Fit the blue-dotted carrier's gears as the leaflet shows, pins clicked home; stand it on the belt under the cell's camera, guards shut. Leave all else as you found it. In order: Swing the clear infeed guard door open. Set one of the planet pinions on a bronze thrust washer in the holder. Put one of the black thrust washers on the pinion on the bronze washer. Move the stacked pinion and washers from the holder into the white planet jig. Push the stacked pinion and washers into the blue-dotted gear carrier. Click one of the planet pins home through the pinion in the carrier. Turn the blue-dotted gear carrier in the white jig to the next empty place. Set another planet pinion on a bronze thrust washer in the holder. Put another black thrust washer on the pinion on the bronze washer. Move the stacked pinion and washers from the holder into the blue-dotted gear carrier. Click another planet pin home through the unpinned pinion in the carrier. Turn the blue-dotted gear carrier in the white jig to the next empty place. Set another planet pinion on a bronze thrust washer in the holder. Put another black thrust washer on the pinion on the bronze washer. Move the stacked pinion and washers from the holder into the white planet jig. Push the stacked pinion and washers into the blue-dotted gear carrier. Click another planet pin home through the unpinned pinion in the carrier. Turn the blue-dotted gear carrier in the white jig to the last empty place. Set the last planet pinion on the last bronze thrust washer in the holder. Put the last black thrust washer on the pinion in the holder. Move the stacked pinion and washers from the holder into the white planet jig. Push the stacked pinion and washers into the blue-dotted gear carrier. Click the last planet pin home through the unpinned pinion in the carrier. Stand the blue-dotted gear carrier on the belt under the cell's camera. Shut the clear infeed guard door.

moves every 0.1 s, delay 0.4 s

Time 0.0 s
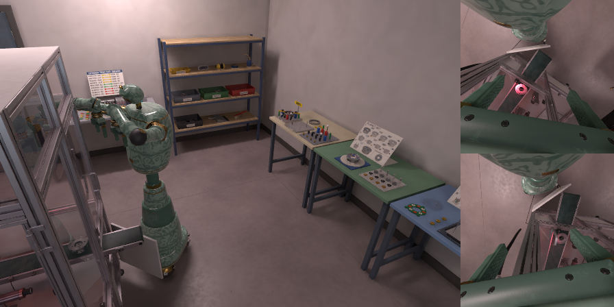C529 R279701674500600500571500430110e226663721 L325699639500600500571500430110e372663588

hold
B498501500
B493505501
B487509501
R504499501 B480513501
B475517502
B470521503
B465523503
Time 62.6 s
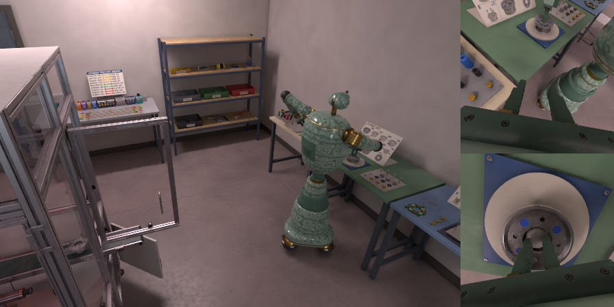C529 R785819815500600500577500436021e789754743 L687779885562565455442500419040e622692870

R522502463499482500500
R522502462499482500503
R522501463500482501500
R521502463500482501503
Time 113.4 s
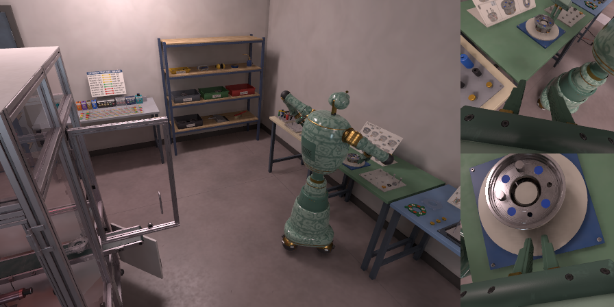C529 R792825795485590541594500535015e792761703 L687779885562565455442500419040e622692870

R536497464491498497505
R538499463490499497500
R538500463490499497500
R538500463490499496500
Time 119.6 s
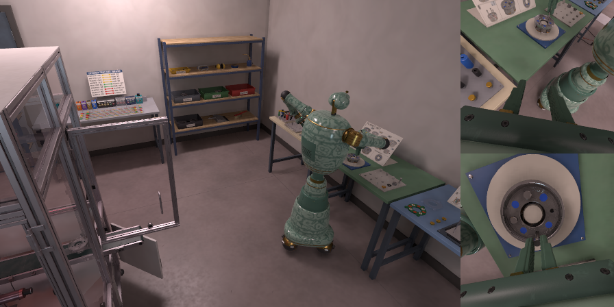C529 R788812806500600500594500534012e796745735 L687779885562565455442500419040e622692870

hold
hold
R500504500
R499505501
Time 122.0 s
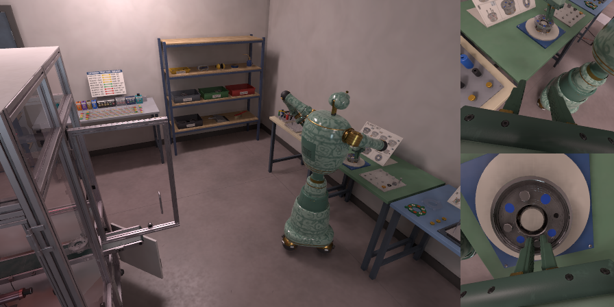C529 R787821807501600499594500534012e794750736 L687779885562565455442500419040e622692870

R500496500500498500500
R499490502500496500500
R498489504500492500500
R498494507500488500500
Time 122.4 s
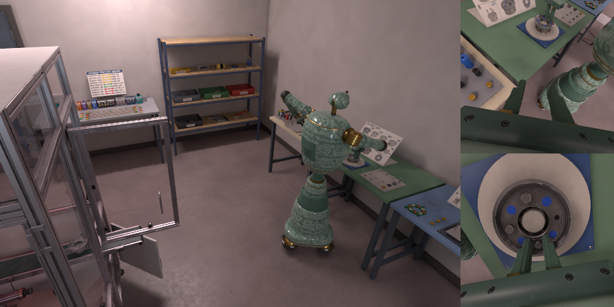C529 R787821807500600500594500534019e794750736 L687779885562565455442500419040e622692870

R497499508500484500500
R497501508500483500500
R497501509500483500500
R497501509500483500500
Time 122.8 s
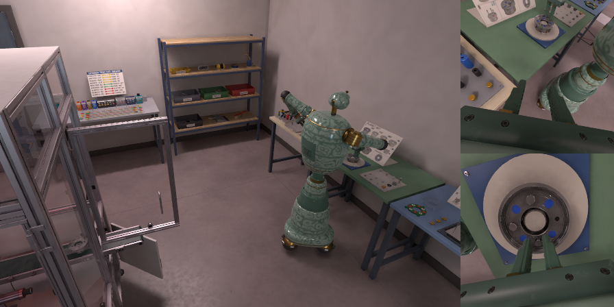C529 R786818809500600500590500543019e794748737 L687779885562565455442500419040e622692870

R497501509500483500500
R497501509500484500500
R498501507501487500500
hold
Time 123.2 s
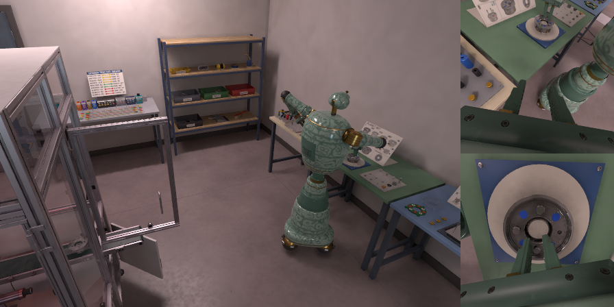C529 R785818812500600500577500564019e793746741 L687779885562565455442500419040e622692870

hold
hold
R500506499e498507500
R500511498e497510500
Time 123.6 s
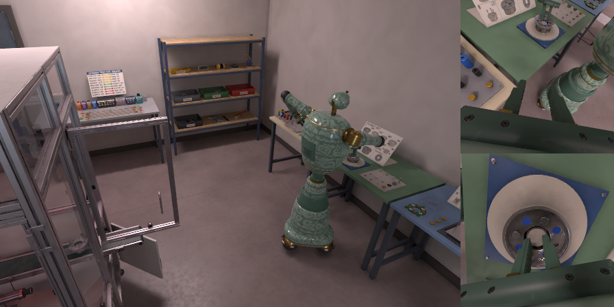C529 R784819816500600500562500579019e791745745 L687779885562565455442500419040e622692870

R500510498e497508500
R500506499500500500521
hold
R499501500500501500500
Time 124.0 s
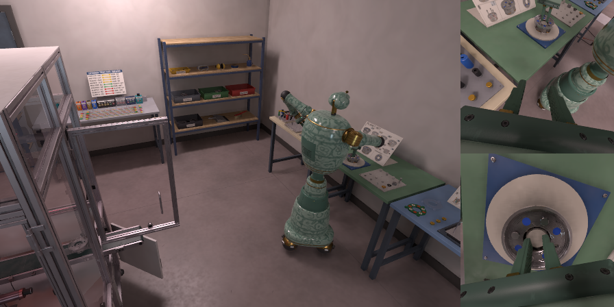C529 R784821815500600500562500578019e791746745 L687779885562565455442500419040e622692870

hold
R499501500500502500500
hold
R500501500500503500500
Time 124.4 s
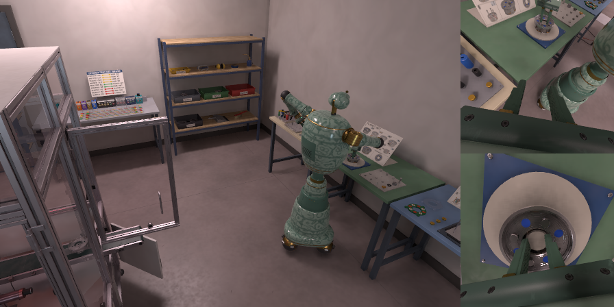C529 R784823815500600500562500578026e790748745 L687779885562565455442500419040e622692870

R500501500500510500500
R499501500500518500500
R500501500500524500500
R500501500500528500500
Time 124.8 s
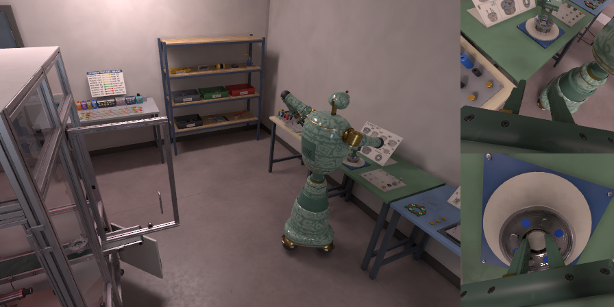C529 R784823815500600500563500577026e790748745 L687779885562565455442500419040e622692870

R499501499499530500500
R500500499500530500500
R500500500500530500500
R499500500500530500500
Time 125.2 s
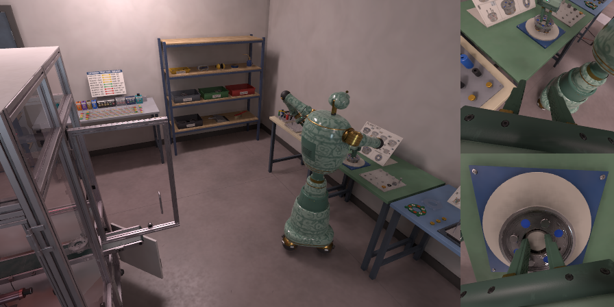C529 R784823815500600500582499558026e790749745 L687779885562565455442500419040e622692870

R500500500500530500500
R500500500500529501500e496510499
R500500500500529500500
R500500499500529500500e500502500
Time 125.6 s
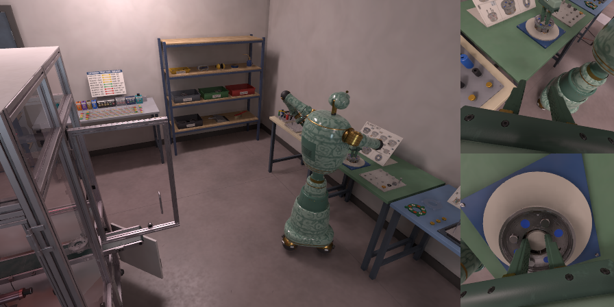C529 R784823815500600500598500517026e789752744 L687779885562565455442500419040e622692870

R500500499500529500500
R500500499499528500500
R500500500500524500500e500500501
R500500500500518500500
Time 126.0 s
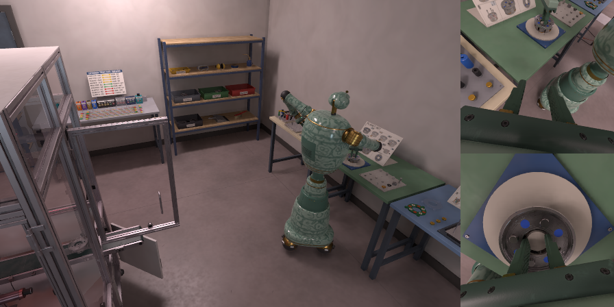C529 R784823815500600500597500474026e788755743 L687779885562565455442500419040e622692870

R500500500500510500490
R500500500500504500490
hold
hold
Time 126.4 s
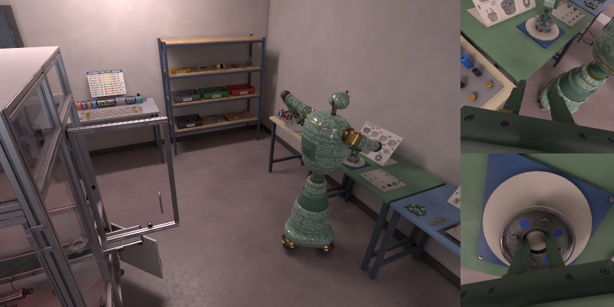C529 R784823815500600500580500440026e788755743 L687779885562565455442500419040e622692870

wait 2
R500486498
R502474495500499500505
R511477481500494500500
R518489466500488500508
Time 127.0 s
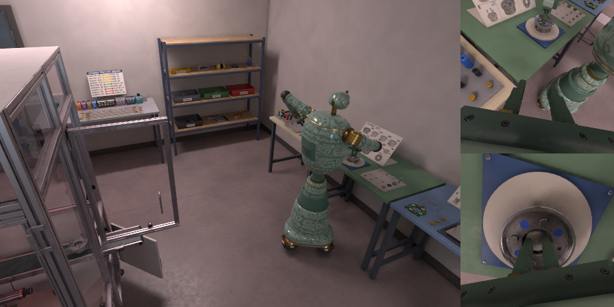C529 R784823815500600500577500436016e788755743 L687779885562565455442500419040e622692870

R523497456500485501500
R526500452499484501500
R526502450499483500500
R525502452500483500505
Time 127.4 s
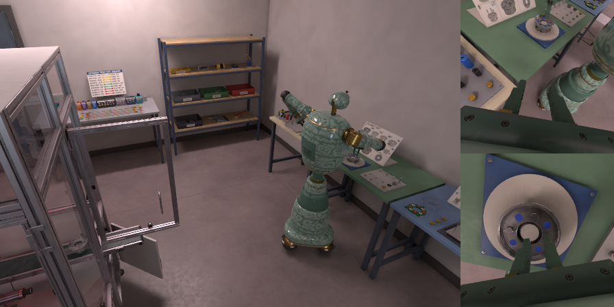C529 R787815810500600500580500441024e792751739 L687779885562564455442500419040e622692870

R526501451500484500500
R526501451500484500503
R526502450499484500500
R526501452499484501503
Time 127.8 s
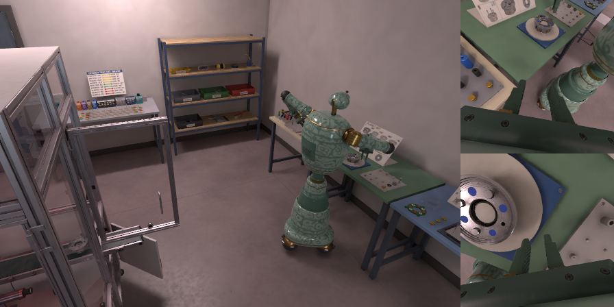C529 R798815790500600500592500462030e798747720 L687779885562564455442500419040e622692870

R526501452500484501500
R526502451500484500503
R526501452500484500500
R526501451500484500500
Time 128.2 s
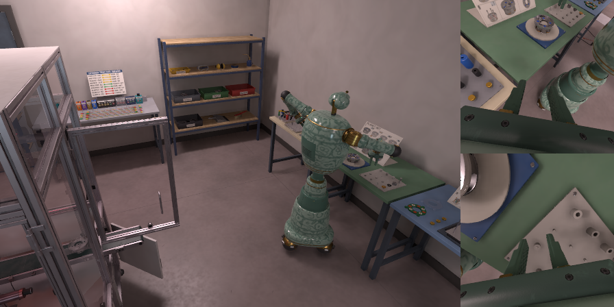C529 R810816769500600500599500485035e800743701 L687779885562564455442500419040e622692870

R525501452500484500500
R526502452499483500505
R525504454499484500500
R522508459500485499500
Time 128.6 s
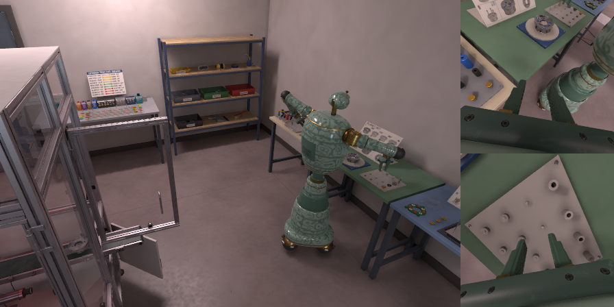C529 R822817748500600500600500510038e797738685 L687779885562564455442500419040e622692870

R515514471500490499500
R507518486
R502512496
hold
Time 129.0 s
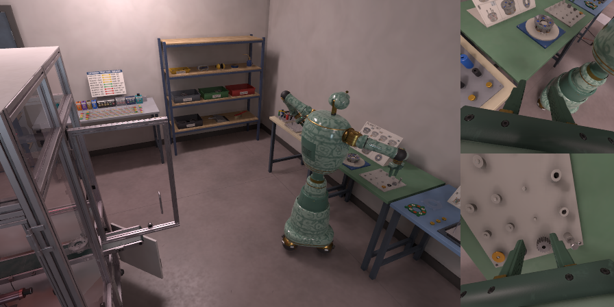C529 R833818728500600500594500533043e793736675 L687779885562565455442500419040e622692870

R500500500500500500500
hold
hold
R500510499
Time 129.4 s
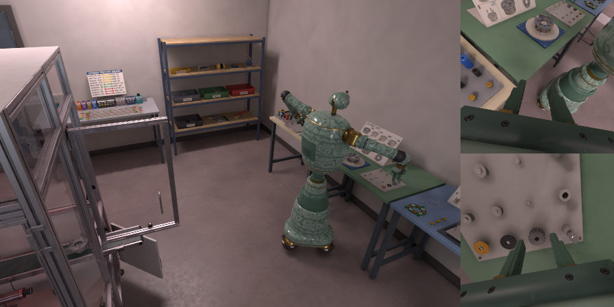C529 R836824722500600500592500539043e792738673 L687779885562565455442500419040e622692870

R499520497
R499519498
R500513499
R500506500
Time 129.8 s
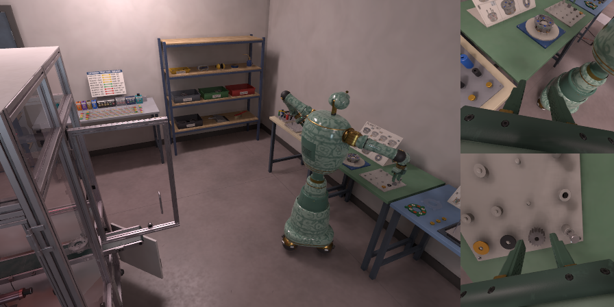C529 R836824722500600500592500539043e792738673 L687779885562565455442500419040e622692870

hold
hold
R500500500500500500484
hold
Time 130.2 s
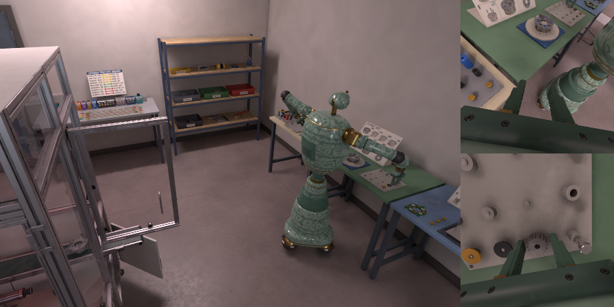C529 R836832721500600500592500539043e792741675 L687779885562565455442500419040e622692870

R500500500
hold
R500493500
R500480500
